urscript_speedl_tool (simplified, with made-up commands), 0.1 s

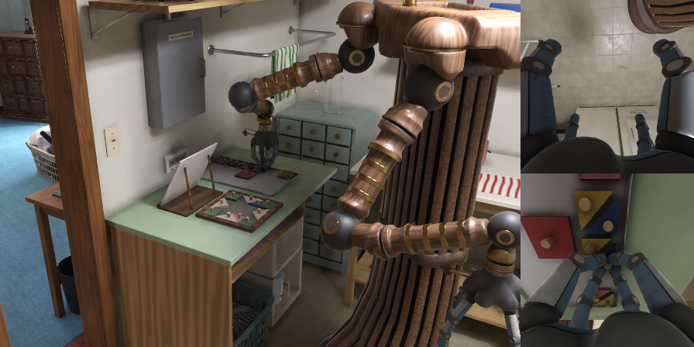R 27 925 2261, 0 100 0, 96 0 26, 11, tips 0 -15 180, 16 0 180, 0 16 180, -15 0 180. L 539 822 956, 0 100 0, -23 0 97, 195, tips 0 110 179, 110 0 179, 0 -110 179, -110 0 179. Base. Camera 959, 0 39 92, 100 -1 0

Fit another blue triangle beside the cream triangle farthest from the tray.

right: speedl(in_tool([0.000, 0.000, 0.000, 0.00, 0.00, 0.00]), a=5)
right: rq_move(255)
right: set_thumb([0.000, 0.035, -0.025])
right: set_index([-0.045, 0.000, -0.025])
right: set_middle([0.000, -0.044, -0.026])
right: set_ring([0.047, 0.000, -0.025])
left: speedl(in_tool([0.000, 0.000, 0.000, 0.00, 0.00, 0.00]), a=5)
left: rq_move(0)
left: set_thumb([0.000, 0.000, 0.000])
left: set_index([0.000, 0.000, 0.000])
left: set_middle([0.000, 0.000, 0.000])
left: set_ring([0.000, 0.000, 0.000])
set_base([0.000, 0.000, 0.00])
